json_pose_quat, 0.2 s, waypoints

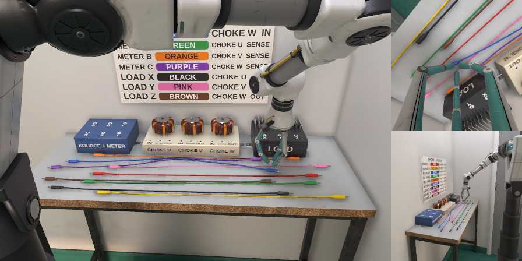R 372 -628 42, 10 1 -100, 99 13 10, 13, tips 0 -13 200, 11 7 200, -12 6 200. Base. Camera -383 -293 616, 86 -10 -50, -14 -99 -3
{"arm": {"position": [0.372, -0.628, 0.042], "rotation": [0.034, 0.659, 0.751, 0.034], "gripper": 0.013, "thumb": [0.000, -0.013, 0.200], "index": [0.011, 0.007, 0.200], "middle": [-0.012, 0.006, 0.200]}, "base": [0.000, 0.000, 0.000]}

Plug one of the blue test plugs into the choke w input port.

{"arm": {"position": [0.374, -0.624, 0.050], "rotation": [0.011, 0.530, 0.848, 0.014], "gripper": 0.014, "middle": [-0.012, 0.007, 0.200]}, "base": [0.000, 0.001, 0.000]}
